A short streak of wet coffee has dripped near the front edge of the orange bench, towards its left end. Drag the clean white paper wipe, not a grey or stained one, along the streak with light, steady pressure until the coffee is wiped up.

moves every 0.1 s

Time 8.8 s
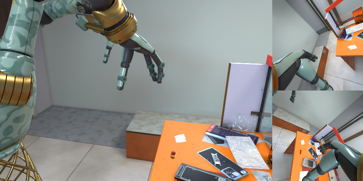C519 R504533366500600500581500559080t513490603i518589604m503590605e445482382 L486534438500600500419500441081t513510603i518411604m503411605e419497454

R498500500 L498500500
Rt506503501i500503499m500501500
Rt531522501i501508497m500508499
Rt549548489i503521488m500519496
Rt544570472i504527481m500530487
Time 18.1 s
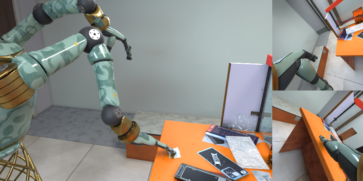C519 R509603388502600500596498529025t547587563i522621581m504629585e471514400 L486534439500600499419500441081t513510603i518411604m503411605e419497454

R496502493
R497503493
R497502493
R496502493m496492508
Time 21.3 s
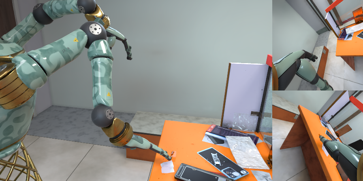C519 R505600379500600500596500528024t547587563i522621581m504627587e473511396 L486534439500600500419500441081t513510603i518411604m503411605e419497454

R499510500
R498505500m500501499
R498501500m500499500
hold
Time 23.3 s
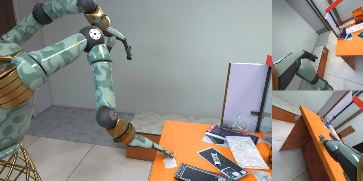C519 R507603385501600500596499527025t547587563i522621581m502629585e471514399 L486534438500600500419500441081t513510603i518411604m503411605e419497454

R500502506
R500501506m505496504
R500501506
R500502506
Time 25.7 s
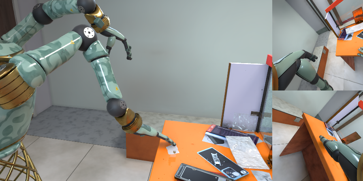C519 R512603401501600500596499527025t547587563i522621581m504629586e465513404 L486534438500600500419500441081t513510603i518411604m503411605e419497454

R502501512
R500501508m502498503
hold
R499501501
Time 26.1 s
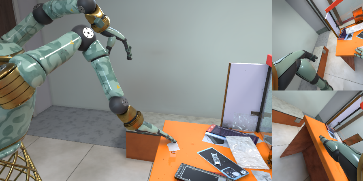C519 R512603405501600500596499527025t547587563i522621581m504629586e464513404 L486534438500600500419500441081t513510603i518411604m503411605e419497454

Rm502498502
Rm502497503
R499500500
R499494500m502498502
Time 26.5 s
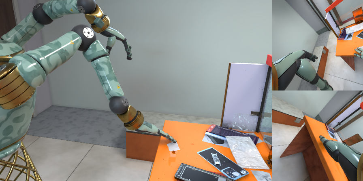C519 R513603405501600500596499528025t547587563i522621581m504629586e465513404 L486534438500600500419500441081t513510603i518411604m503411605e419497454

R499489499m501498502e504487490
R498487497m499500500e505485488
R498489493m498502498e506488488
R499493484e510492486
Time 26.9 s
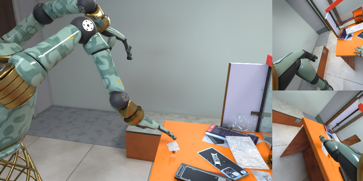C519 R512598404500600500596500528024t547587563i522621581m505628587e466507400 L486534438500600500419500441081t513510603i518411604m503411605e419497454

R499499478e513497486
R499506482
R499511490
R499511497
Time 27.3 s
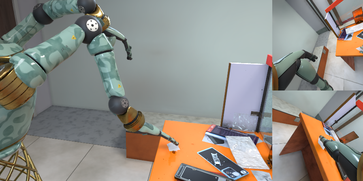C519 R513600396500600500596500528025t547587563i522621581m504629586e470507396 L486534438500600500419500441081t513510603i518411604m503411605e419497454

R499509500
hold
hold
hold
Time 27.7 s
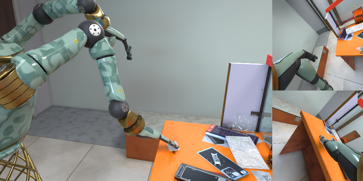C519 R513603396500600500596500528025t547587563i522621581m504629586e471510397 L486534438500600500419500441081t513510603i518411604m503411605e419497454

R499501500
R499502500
R498502500
R497502500
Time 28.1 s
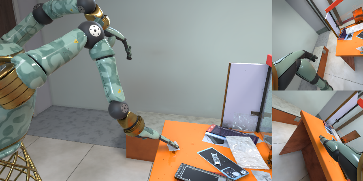C519 R513603396500600500596500528026t547587563i522621581m504630585e471510397 L486534438500600500419500441081t513510603i518411604m503411605e419497454

R495501499
R493500498m499498502
R492500497m499497503
R493501496m499496503
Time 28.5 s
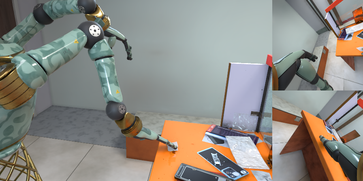C519 R511603395500600500596500528026t547587563i522621581m504631583e471510398 L486534438500600500419500441081t513510603i518411604m503411605e419497454

R496501496m500496504
R497501496
R497501496
R498501496m499496505
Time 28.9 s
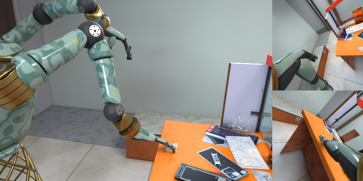C519 R509604394500600500596500528026t547587563i522621581m505630583e471510398 L486534438500600500419500441081t513510603i518411604m503411605e419497454

R498501496m498495506
R498501496
R498501496m497495506
R497501495m497494507
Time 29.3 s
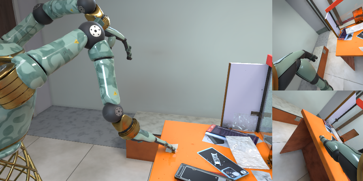C519 R509604393501600500596499529026t547587563i522621581m505630584e472511397 L486534438500600499419500441081t513510603i518411604m503411605e419497454

R497502495
R498502496m497494507
R498502495m496493507
R497501495m496493508
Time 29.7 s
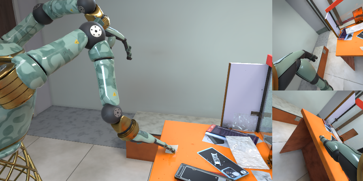C519 R509604391501600500596499529026t547587563i522621581m505630584e472511396 L486534439500600499419500441081t513510603i518411604m503411605e419497454

R497502495
R498502495m496493508
R498502495m496492508
R497502495
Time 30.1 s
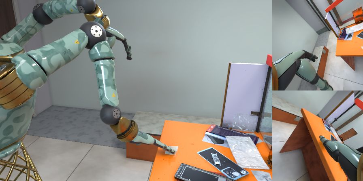C519 R508603390501600500596499529026t547587563i522621581m504630585e473511396 L486534439500600499419500441081t513510603i518411604m503411605e419497454

R497502495
R497502494m496492508
R497502493
R497502492
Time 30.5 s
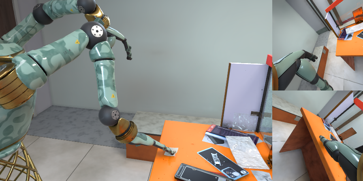C519 R508603388501600500596499529025t547587563i522621581m504629585e474511395 L486534439500600499419500441081t513510603i518411604m503411605e419497454

R496502491m496492508
R495503489
R495502487
R494502484
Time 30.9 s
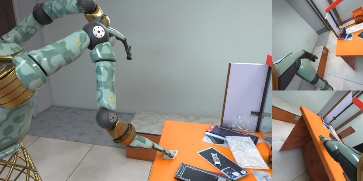C519 R507603384501600500596499529025t547587563i522621581m504629585e475511393 L486534439500600499419500441081t513510603i518411604m503411605e419497454

R493502481
R493502480
R493502481
R494502484
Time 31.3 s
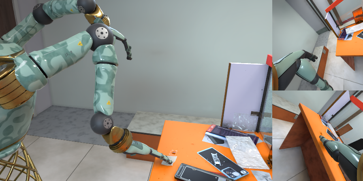C519 R504603376501600500596499529025t547587563i522621581m503629586e479512389 L486534438500600499419500441081t513510603i518411604m503411605e419497454

R495502489
R496502493
hold
hold
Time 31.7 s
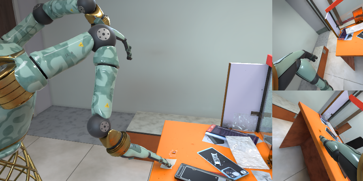C519 R504603374501600500596499529025t547587563i522621581m503629586e480512387 L486534438500600499419500441081t513510603i518411604m503411605e419497454

hold
R499496499
R499490499
R498487501
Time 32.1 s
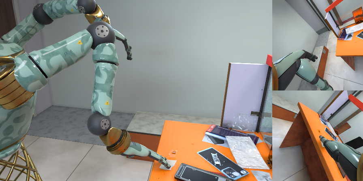C519 R503601373500600500596500528022t547587563i522621581m501623591e479510387 L486534438500600500419500441081t513510603i518411604m503411605e419497454

R498488505m501502498
R497493512m503506494
R497499518m503507493
R497505515
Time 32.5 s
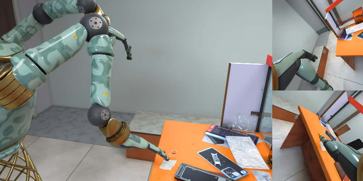C519 R503598378500600500596500528024t547587563i522621581m503627588e475506390 L486534438500600500419500441081t513510603i518411604m503411605e419497454

R498510508
R499511503
R499510500
R499506499
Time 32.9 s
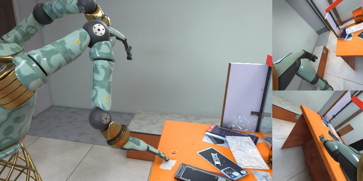C519 R503603380500600500596501528025t547587563i522621581m503629586e476510392 L486534438500600500419500441081t513510603i518411604m503411605e419497454

hold
hold
Rm500499501
hold
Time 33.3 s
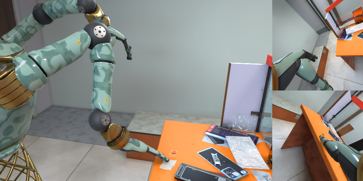C519 R503603380500600500596500528025t547587563i522621581m503630585e476511392 L486534438500600500419500441081t513510603i518411604m503411605e419497454

hold
Rm500498502
R499501501
hold
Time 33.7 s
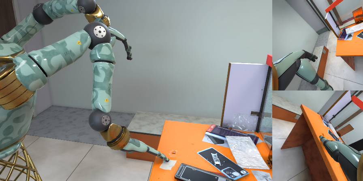C519 R503603380500600500596500528025t547587563i522621581m503629585e476511392 L486534438500600500419500441081t513510603i518411604m503411605e419497454

hold
Rm501498502
Rm501498503
R498501500
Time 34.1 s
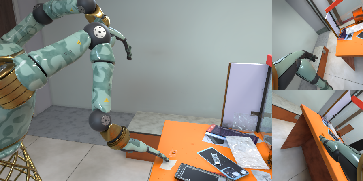C519 R503603380500600500596500528025t547587563i522621581m503629585e476511392 L486534438500600500419500441081t513510603i518411604m503411605e419497454

hold
R500502501
R501501502m501497503
R503501503m501498502
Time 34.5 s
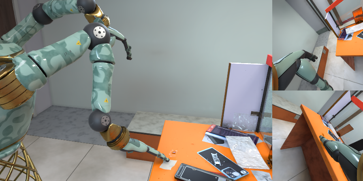C519 R503603380501600500596499528025t547587563i522621581m503630585e476511392 L486534438500600500419500441081t513510603i518411604m503411605e419497454

R507501506m501497503
R509501509
R509501511m502497503
R507501511
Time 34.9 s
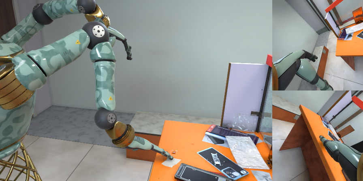C519 R507603383501600500596499528025t547587563i522621581m503629585e475510393 L486534438500600500419500441081t513510603i518411604m503411605e419497454

R504501508
R502501506m503497504
R502501506
R501501505
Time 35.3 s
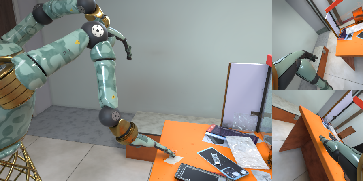C519 R508603386501600500596499528025t547587563i522621581m503629585e474510394 L486534438500600500419500441081t513510603i518411604m503411605e419497454

R500502504
R500502504m503497503
R500501504
R499501504
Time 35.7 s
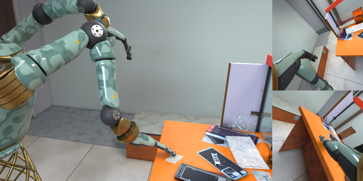C519 R509603387501600500596499527025t547587563i522621581m503629585e474510394 L486534438500600500419500441081t513510603i518411604m503411605e419497454

R499501504
R499501503
R499501503
R499502503
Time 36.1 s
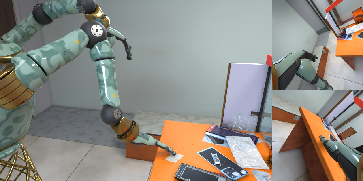C519 R509603388501600500596499527025t547587563i522621581m503629585e473510395 L486534438500600500419500441081t513510603i518411604m503411605e419497454

R500501504m504497504
R500501504
R500501504
R499502503m503498503
